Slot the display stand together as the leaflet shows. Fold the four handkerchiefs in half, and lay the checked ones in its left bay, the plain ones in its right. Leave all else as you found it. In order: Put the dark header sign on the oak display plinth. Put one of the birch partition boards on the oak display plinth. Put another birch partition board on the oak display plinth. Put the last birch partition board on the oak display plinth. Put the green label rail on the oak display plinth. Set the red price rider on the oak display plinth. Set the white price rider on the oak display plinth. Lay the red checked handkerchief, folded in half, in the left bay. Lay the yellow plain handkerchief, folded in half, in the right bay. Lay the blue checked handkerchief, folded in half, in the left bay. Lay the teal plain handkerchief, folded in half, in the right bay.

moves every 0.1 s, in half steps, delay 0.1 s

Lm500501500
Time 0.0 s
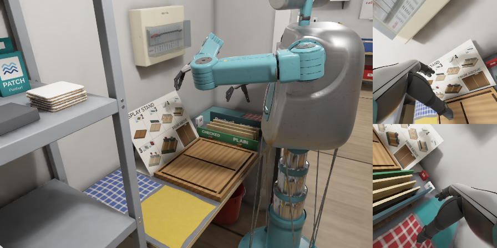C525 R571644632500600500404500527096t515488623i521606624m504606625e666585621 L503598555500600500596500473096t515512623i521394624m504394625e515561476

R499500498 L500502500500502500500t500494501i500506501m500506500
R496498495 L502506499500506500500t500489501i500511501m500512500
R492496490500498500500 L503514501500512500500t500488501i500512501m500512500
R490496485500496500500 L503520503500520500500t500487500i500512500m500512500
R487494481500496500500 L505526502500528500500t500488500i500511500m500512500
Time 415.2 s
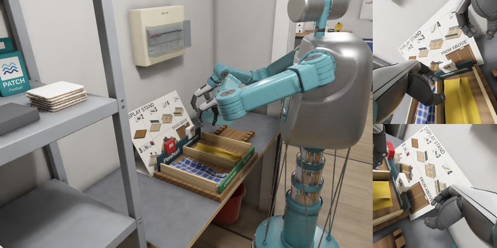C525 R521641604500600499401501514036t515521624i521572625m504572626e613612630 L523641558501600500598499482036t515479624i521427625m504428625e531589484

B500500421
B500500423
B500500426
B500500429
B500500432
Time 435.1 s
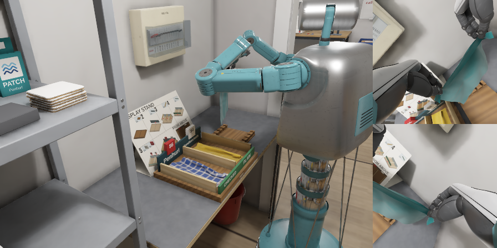C525 R554606632500600500411500546000t516540625i521555625m503548626e635596629 L540606588500600500586500450000t514463626i521450625m503453626e522584517

B491500534
B496500517
B499499507
B500497508
B500494517
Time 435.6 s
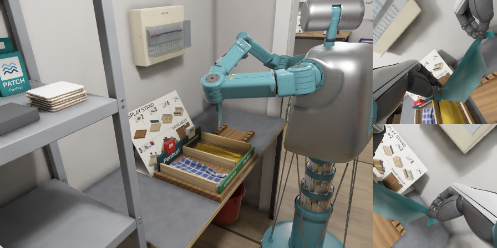C525 R546607621500600500407500537000t516540625i521555625m503548626e629596626 L537607576500600500591500458000t514462626i521450625m503452626e525584506

B499492527
B499489535
B499486543
B499484551
B499482557
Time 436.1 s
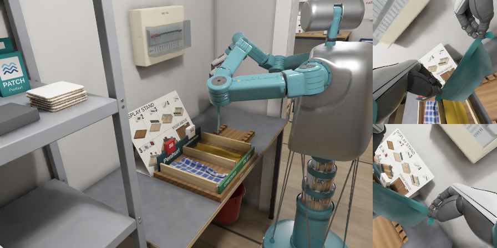C525 R538607611500600500403500525000t516540625i521555625m503548626e618596627 L535607565500600500596500470000t514462626i521451625m503452626e533584493

B499480563
B499478568
B499477572
B499476575
B499476578
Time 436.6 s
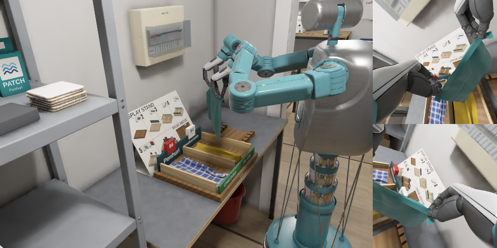C525 R527607588500600500400500499000t516540625i521555625m503548626e600596624 L535606543500600500600500496000t514462626i521451625m503452626e553584472

B499475579
B499475579
B499475578
B499476576
B500477573
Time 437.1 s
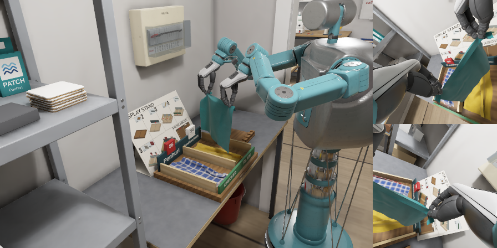C525 R521607558500600500405500468000t516540625i521555625m503548626e580596615 L543606518500600500596500527000t514462626i521451625m503452626e582584456

B500478569
B499480564
B499482558
B499483552
B499485546
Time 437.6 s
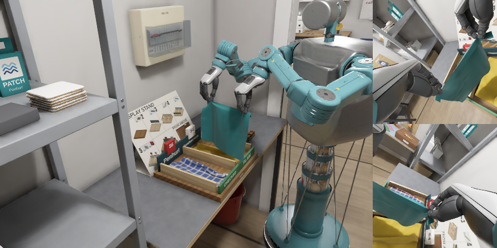C525 R524606534500600500416500446000t516540625i521555625m503548626e566596604 L555606500500600500587500550000t514462626i521451625m503452626e607584450

R498500501 B499488538
B499491529
B499494521
B500496512
hold
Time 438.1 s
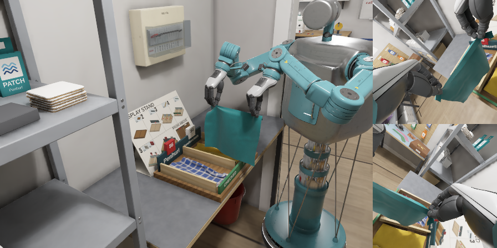C525 R527606522500600500423500436000t516540625i521555625m503548626e562596598 L562606493500600500580500560000t514462626i521451625m503452626e618584449

hold
hold
hold
hold
hold
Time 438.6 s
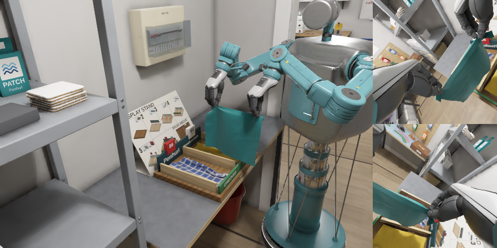C525 R527606522500600500423500436000t516540625i521555625m503548626e562596598 L562606493500600500580500560000t514462626i521451625m503452626e618584450

hold
hold
hold
hold
hold
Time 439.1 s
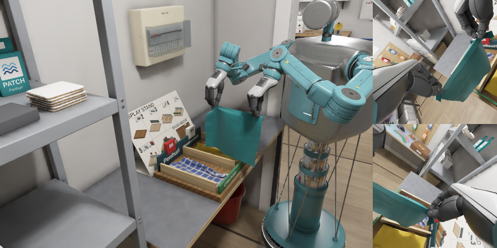C525 R527606522500600500423500436000t516540625i521555625m503548626e562596598 L562606493500600500580500560000t514462626i521451625m503452626e618584450

hold
hold
R497500503 L497500503
R495500508500498500500e494492513 L495500508e495488504
R490500514500496500500e490490525 L492500518500498500500e489476506
R487498522500494500500e490492529 L490500525500496500500e483470513
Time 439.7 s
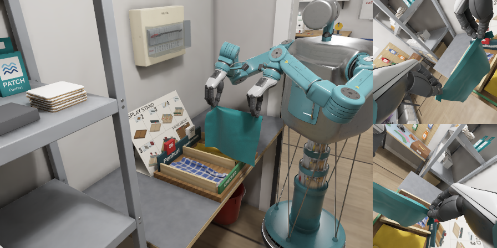C525 R526606524500600500424500435000t516540625i521555625m503548626e561595601 L561606494500600500580500560000t514462626i521451625m503452626e616581450

R482500532500490500500e493498533 L485500535500496500500e476470522
R479500540500488500500 L483500545500496500500e471468530
R477502547500488500500 L483500551500496500500e467464538
R478502551500486500500 L482500556500494500500e467456542
R479500553500486500500 L485500557500494500500e471452543
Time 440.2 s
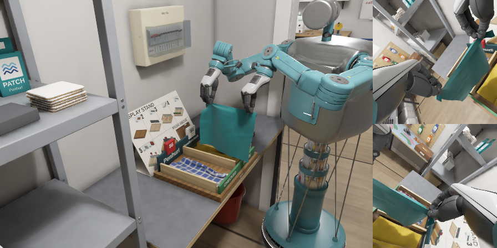C525 R521607534500600500431500428000t516540625i521555625m503548626e559595611 L557607506500600500577500564000t514462626i521451625m503452626e608572459

R482500554500486500500 L487500558500496500500e473454547
R485502552500486500500 L490500559500496500500e476450550
R488504554500484500500 L493502560500494500500e477454553
R490502553500484500500 L494504560503494501500e482454554
R492508554500484500500 L499508560502494499500e487454556
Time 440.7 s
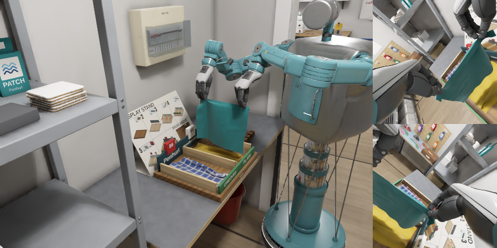C525 R517607548500600500442500419000t516540625i521555625m503548626e559597623 L554607522500600500574500568000t514462626i521451625m503452626e602559473

R499510554500486500500 L502508557500496500500e487464556
R505516554502488499500 L506514555e485486552
R510520545502492499500 L512520549500498500500
R514528537500494500500 L517526539e489504534
R512526527 L514526527e495492527
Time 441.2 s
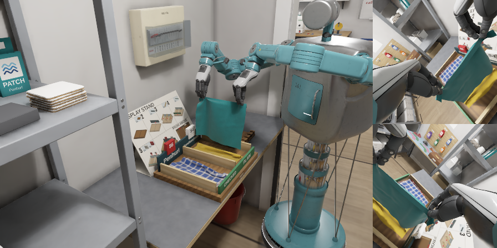C525 R518611561500600500451500413000t516540625i521555625m503548626e563601634 L556611536500600500571500570000t514462626i521451625m503452626e598555486

R510524520 L511524519e498492518
R506520511501500497500 L506518511
R502510506 L502510506
L503506501
hold
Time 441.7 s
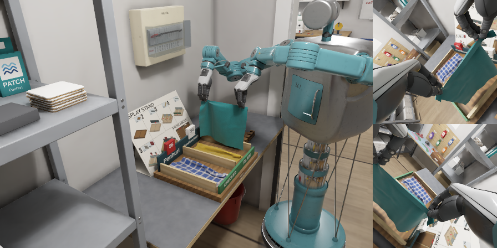C525 R520616565500600500452500412000t516540625i521555625m503548626e564604638 L558616540500600500571500570000t514462626i521451625m503452626e598555489

L500500500
R500500500
hold
hold
hold
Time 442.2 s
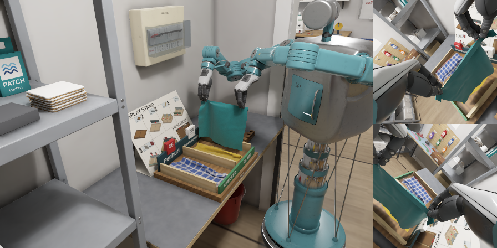C525 R520616565500600500452500412000t516540625i521555625m503548626e564604638 L558616540500600500571500570000t514462626i521451625m503452626e598555489

hold
hold
hold
hold
hold
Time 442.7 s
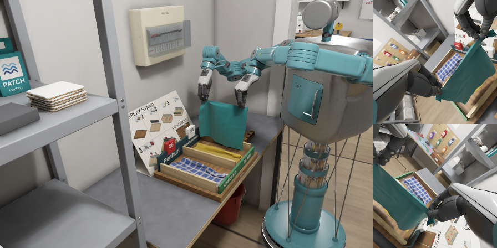C525 R520616565500600500452500412000t516540625i521555625m503548626e564604638 L558616540500600500571500570000t514462626i521451625m503452626e598555489

hold
hold
hold
hold
hold
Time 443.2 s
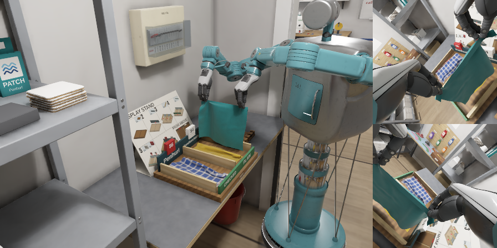C525 R520616565500600500452500412000t516540625i521555625m503548626e564604638 L558616540500600500571500570000t514462626i521451625m503452626e598555489

hold
hold
hold
hold
hold
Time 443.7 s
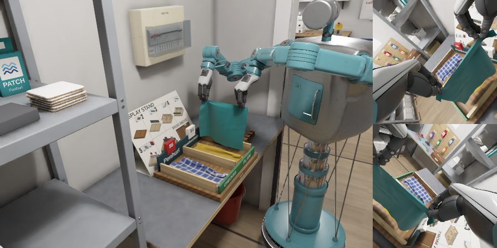C525 R520616565500600500452500412000t516540625i521555625m503548626e564604638 L558616540500600500571500570000t514462626i521451625m503452626e598555489

hold
hold
hold
hold
hold
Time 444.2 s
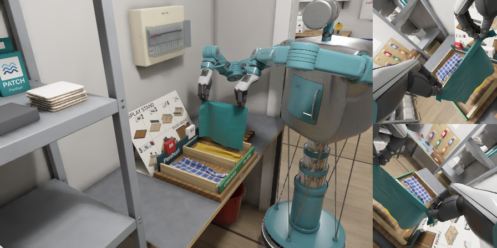C525 R520616565500600500452500412000t516540625i521555625m503548626e564604638 L558616540500600500571500570000t514462626i521451625m503452626e598555489

hold
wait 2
R501502502 L501500502
R501502504501500502500 L501500504
R502504506 L502500506
R503506507 L503498509500498500500e495514504
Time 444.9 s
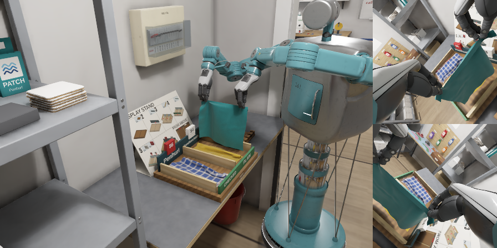C525 R520616566500600500452500412000t516540625i521555625m503548626e565604639 L558616541500600500571500570000t514462626i521451625m503452626e598555490

R504510511 L504498511e494518507
R505510513 L505500513500496500500e495518508
R504510511 L504500511
R502508510 L502500510
R503506507 L503500507
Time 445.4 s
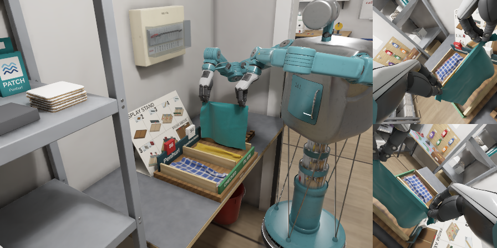C525 R521619569499600500452500412000t516540625i521555625m503548626e567606642 L559616544500600500570500572000t514462626i521451625m503452626e596558492

L502500506502498499500
R501502502
hold
hold
hold
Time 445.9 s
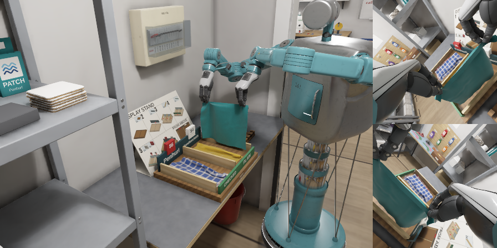C525 R521619570500600500452500412000t516540625i521555625m503548626e567606643 L559616544500600500569499572000t514462626i521451625m503452626e596558493

hold
hold
hold
R501500502 L501502502498500501500
R501502504499498498500 L501504504
R503508507 L502506506
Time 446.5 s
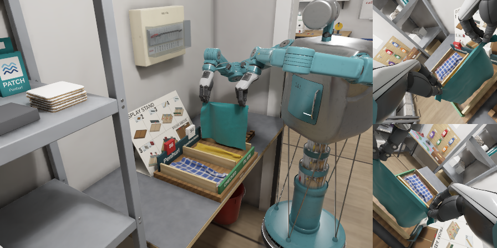C525 R522620570500600500452500412000t516540625i521555625m503548626e567606643 L559616545500600500569500572000t514462626i521451625m503452626e596558494

R503512507 L505510507
R502514506 L503516507
R500518504 L500520504
R496520501 L497520499
R494518496 L496518495
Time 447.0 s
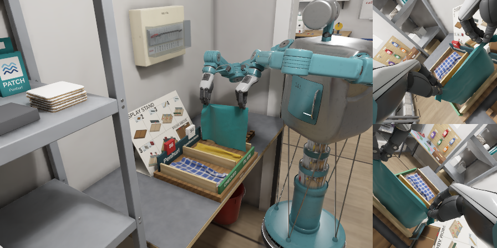C525 R522624571500600500453500412000t516540625i521555625m503548626e569608645 L560620546500600500569500572000t514462626i521451625m503452626e595561495

R491514488 L492514490
R490512485 L490510485501500502500e500516483
R489508483 L489508483e501520478
R489506483 L489508483e500520483
R489506483 L489506483
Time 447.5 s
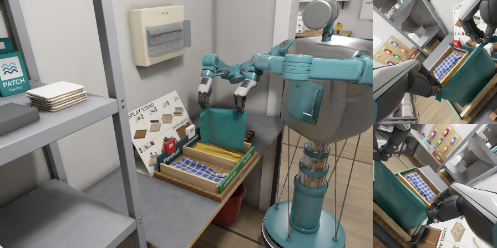C525 R519627567501600500453500412000t516540625i521555625m503548626e568609641 L557623542499600500569500572000t514462626i521451625m503452626e595565491

R489506483 L489506483
R489506483 L489506483
R489506483 L489508483e503492490
R488508485 L487508483e502490495
R488508485 L488506485
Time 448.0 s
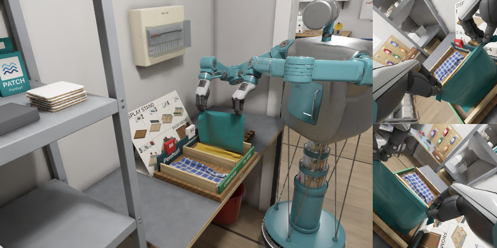C525 R516629563501600500453500412000t516540625i521555625m503548626e566609636 L554625537499600500569501572000t514462626i521451625m503452626e596565488

R490508485 L490508485
R490510485 L490510485
R491510486 L491510486
R491508488 L493508488
R495506491 L495506491
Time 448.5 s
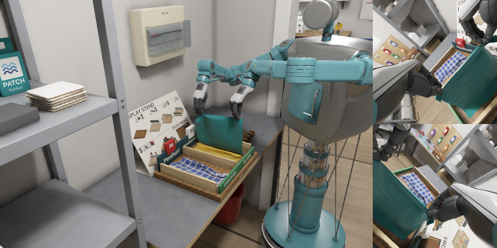C525 R514631559501600500453500412000t516540625i521555625m503548626e565608632 L551627534499600500569501572000t514462626i521451625m503452626e596566486

R496504495 L496504495
hold
hold
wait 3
R499500496 L499500496499500498500
R497500493 L497500493
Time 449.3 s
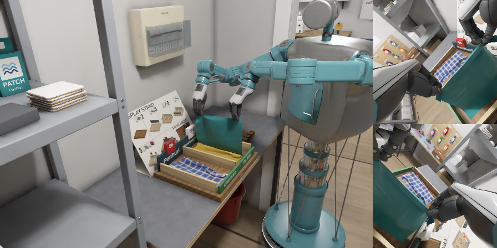C525 R513632558500600500453500412000t516540625i521555625m503548626e565609631 L551628533499600500569500572000t514462626i521451625m503452626e597566485

R493502488499502503500 L493502488
R490504485 L490506485
R487508481 L487510481
R483510478 L485512478
R486516480 L485514478
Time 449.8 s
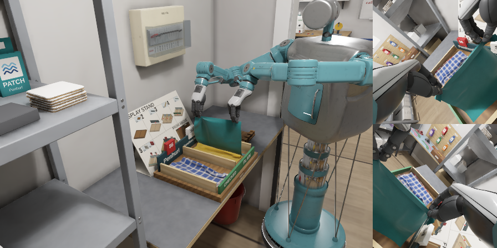C525 R510633554499600499452499412000t516540625i521555625m503548626e564608627 L548630529500600500569500572000t514462626i521451625m503452626e597567483

R489518481 L488516479
R487520481 L489520483
R487520483 L489522483
R490522485 L490522485
R491524486 L491524486
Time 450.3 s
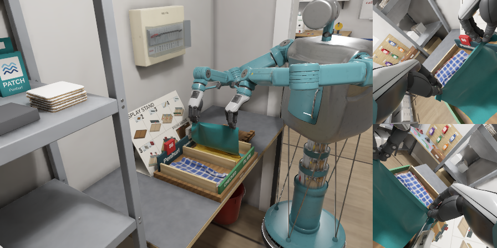C525 R507638549500600499452499412000t516540625i521555625m503548626e564609621 L545635524500600500569500572000t514462626i521451625m503452626e598570480

R491526488 L493526488
R491526488 L493526488
R494526489 L492526490
R494526489 L492526490e501506497
R491526488 L494526489
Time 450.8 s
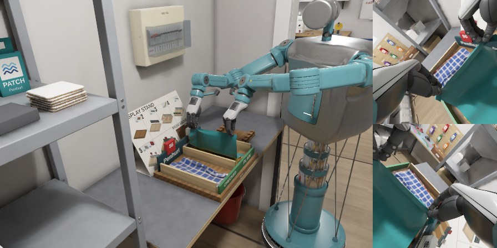C525 R505645546500600500452499412000t516540625i521555625m503548626e565610618 L543642521500600500569500572000t514462626i521451625m503452626e598574479

R491524488 L493524486
R491520488 L491520486500502500500
R493518488500502500500 L491516486
R495512493 L495512491
R497506497 L498508494
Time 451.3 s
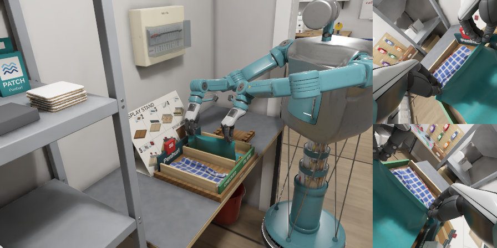C525 R503651543500600500451500413000t516540625i521555625m503548626e565610613 L541647517500600500570500572000t514462626i521451625m503452626e598577478

hold
R499500498 L499500498
hold
hold
R501502502502500499500 L501502502
R501506504 L501504504
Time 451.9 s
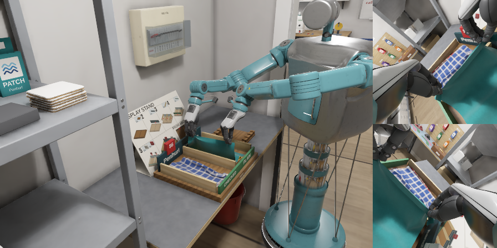C525 R503651543500600500451500413000t516540625i521555625m503548626e565610613 L540648517500600500570500572000t514462626i521451625m503452626e598577478

R503510507 L505510509
R504514511500498500500 L509512512502498499500
R510512515 L511512517
R513510519500498500500 L514510520500498500500
R512508521 L515508524
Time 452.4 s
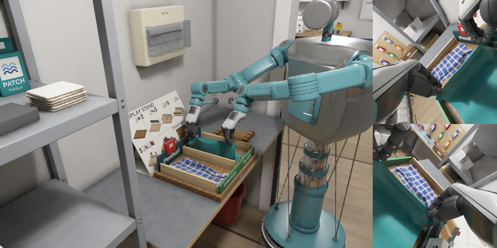C525 R505654546500600500452500412000t516541625i521555625m503548626e566613617 L543651521500600500569500573000t514462626i521451625m503452626e598579480

R514506520 L515506524
R512508521 L515508522500498500500
R513510519 L515510522
R511510519 L514512520
R511512517 L514514520500498500500
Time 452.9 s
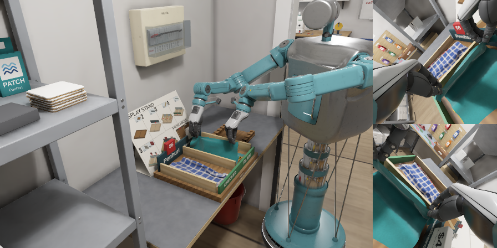C525 R508656551500600500452500412000t516541625i521555625m503548626e568616623 L547653527500600500568500573000t514462626i521451625m503452626e597581484

R511514517 L514514520
R511514517 L513514519
R511516517500498500500 L513516517e497506514
R510516515 L513518519
R510516515 L511518519500498500500
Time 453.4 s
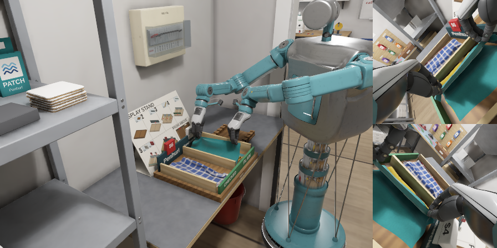C525 R511660556500600500453500412000t516541625i521555625m503548626e571619628 L550657532500600500567500574000t514462626i521451625m503452626e596584488

R509516514 L513520517e502524512
R509518514 L510520515e503530509
R509518514 L510520515e503530509
R507516512500498500500 L510520515500498500500e504528511
R507518512 L509520514e504528511
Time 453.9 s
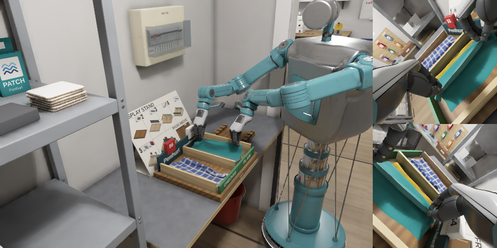C525 R514665559500600500454500411000t516541625i521555625m503548626e573621632 L553663536500600500566500575000t514462626i521451625m503452626e597591491

R509518512 L509522512e505528509
R507516508 L508522510e505526509
R504512505 L505516509e507524506
R502510506 L505512507e506522504
R501506504 L503510503e505518502
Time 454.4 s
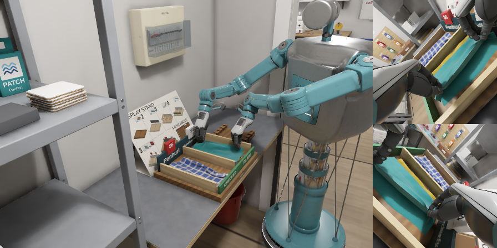C525 R515669562500600500454500411000t516541625i521555625m503548626e575623634 L555667539500600500566500575000t514462626i521451625m503452626e598598493

R501504502 L501506502e504516500
hold
hold
hold
hold
R501500504 L503500503
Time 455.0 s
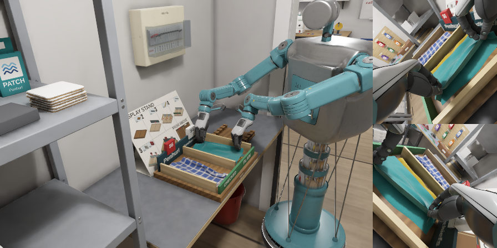C525 R515669562500600500454500411000t516541625i521555625m503548626e575623634 L555668539500600500566500575000t514462626i521451625m503452626e599600493

R505500507 L504502505e505512502
R506502511 L505502509e508520505
R507502512 L506504511e507520506
R507504512 L507506512e505518509
R509506512499500498500 L509508512e507518508
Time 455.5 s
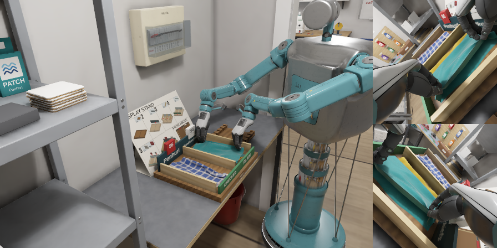C525 R517670565500600500454500411000t516541625i521555625m503548626e577623637 L556669542500600500566500575000t514462626i521451625m503452626e600604495

R505508509 L505508509e508518505
R504510505 L503512503e508520504
R498512501 L499514498e509518501
R496512495 L496514495e510516498
R495510491 L495510491e509514495
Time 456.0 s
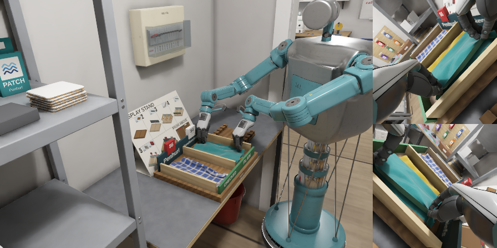C525 R517672565501600500454500411000t516541625i521555625m503548626e578624637 L557672542500600500566500575000t514462626i521451625m503452626e602609496

R494508489 L494510489e508514493
R494508489 L494510489e509514495
R495508491 L495508491e507514497
R496506495 L498506494e507512497
R497504497 L499504498e506512500
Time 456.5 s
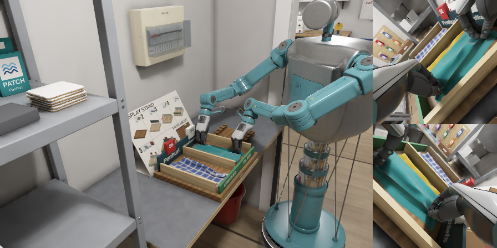C525 R516674563501600500454500411000t516541625i521555625m503548626e577624634 L555674540500600500566500575000t514462626i521451625m503452626e605612495

L500502500
R500502500
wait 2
Rt499505498i500499499m501498498 Lt502490497i500503499m501501499
Rt499498499i500504500m501506499 Lt501498498i500496501m501493500
Rt499490500i500509501m500515501 Lt501506499i500487502m501485501
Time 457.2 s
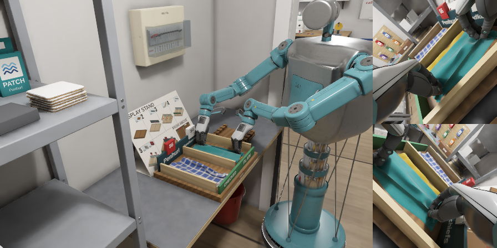C525 R516675563500600500454500411000t517541624i521556625m504550625e577624634 L555674540500600500566500575000t514462625i521450625m504451626e605613495

Rt499487500i500510501m500512500 Lt501510499i500485501m500484500
Rm500512500 Lt500511500i500485501m500488500
Lt500506500i500490499
Li500496499
Li500499499
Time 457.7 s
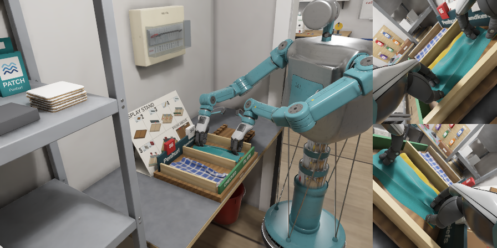C525 R516675563500600500454500411022t516528624i521565626m504565625e577624634 L555674540500600500566500575023t515472625i521434626m504434626e605613495

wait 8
R500498500
R500496500 L500498500
R500494500 L500494500
R500492500 L499490498
R500488500 L499486498
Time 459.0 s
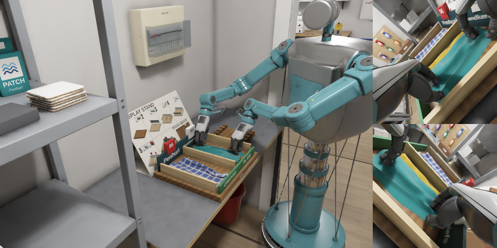C525 R516674563501600500454500411023t516528624i521565626m504566625e577624634 L555674540500600500566500575023t515472625i521434626m504434626e605613494

R499482498 L497484499
R499476498 L497478499
R497472499 L499472498
R497468499 L499468498
R499468498 L499468498
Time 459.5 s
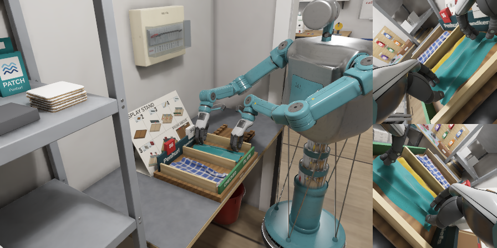C525 R516668563500600500454500411023t516528624i521565626m504566625e575622635 L555668540500600500566500575023t515472625i521434626m504434626e604610493

R499470498 L499472498
R500476500 L499476498
R500484500 L500484500
hold
hold
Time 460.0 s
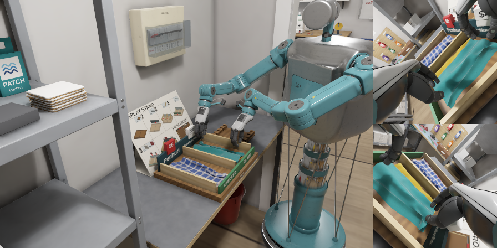C525 R516662562500600500454500411023t516528624i521565626m504566625e574621635 L555662539500600500566500575023t515472625i521434626m504434626e603609492

hold
R500492500t500494500i500506500m500506500 L500492500t500505500i500495500m500496500
R502482499t500489500i500511500m500511500 L500482500t500510500i500490500m500490500
R504464500t500484500i500516500m500516500 L503466497t500515500i500485500m500485500e493480492
R510450503500502500500t500482500i500517500m500517500 L508454493500502500500t500517500i500483500m500484500e487466483
